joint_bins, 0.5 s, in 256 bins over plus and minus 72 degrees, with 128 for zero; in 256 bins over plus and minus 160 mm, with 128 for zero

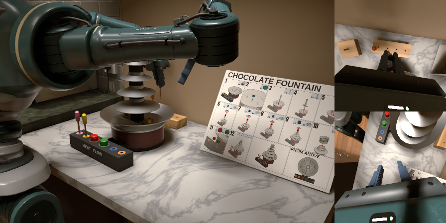R joints 100 66 -90 100 -59 96 -82, 404 -277 284, -21 36 -91, 87 50 0, 40. L joints 99 0 -118 48 -76 62 42, 651 26 175, 30 -2 -95, -8 -100 0, 13. Torso joints 505. Base. Camera -318 -813 487, 73 60 -32, 64 -77 1

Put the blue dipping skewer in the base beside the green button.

128 128 128 128 128 128 128 92 155 140 133 164 130 133 141 0 127 128 128 128
